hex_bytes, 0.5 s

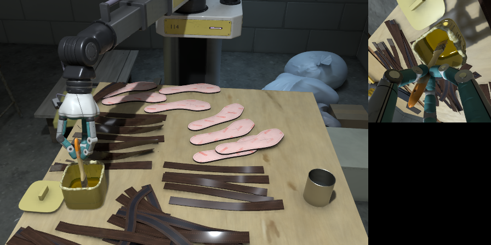R -258 562 679, -4 91 -42, 91 21 37, 6, tips 0 -12 146, 8 4 144, -10 7 146. Camera 704, 0 57 82, 100 0 0

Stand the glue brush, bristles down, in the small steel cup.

71D7855E1800800800FFF8007EB8078158128117DE804811
